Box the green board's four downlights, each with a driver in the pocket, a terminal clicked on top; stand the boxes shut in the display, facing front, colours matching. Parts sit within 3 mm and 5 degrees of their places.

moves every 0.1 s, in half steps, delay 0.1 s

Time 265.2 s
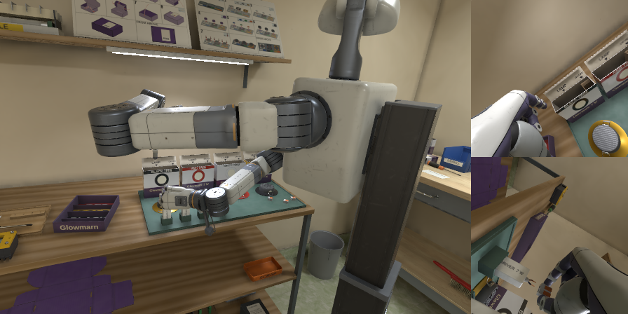C518 R448614468453518587412500452006t516531624i516559625m507545565r490542557l478542552e542582499 L429582492500600500542500409072t515512623i515395624m506457575r490460566l479461560e442537387

R497510501e517516500
R499512502e517518494
R500512500e515518491
R500512500e512516492
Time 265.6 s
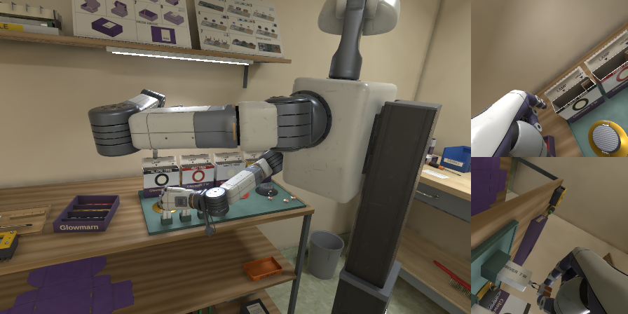C518 R447617468452521585413499451006t516531624i516559625m507545565r490542557l478542552e544585499 L429582493500600500541500409072t515512623i515395624m506457575r490460566l479461560e442537387

R501508498e509512495
hold
R500502500
hold
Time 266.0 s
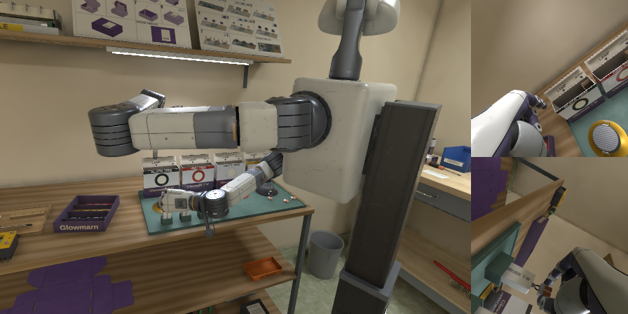C518 R448618468452521585413499451006t516531624i516559625m507545565r490542557l478542552e546587498 L429582492500600500542500409072t515512623i515395624m506457575r490460566l479461560e442537387

hold
hold
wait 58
Rt501505499i500496499 L510510487t500495502i500510502
Rt500502500i500499500 L518522473502500501500t500488502i500517502
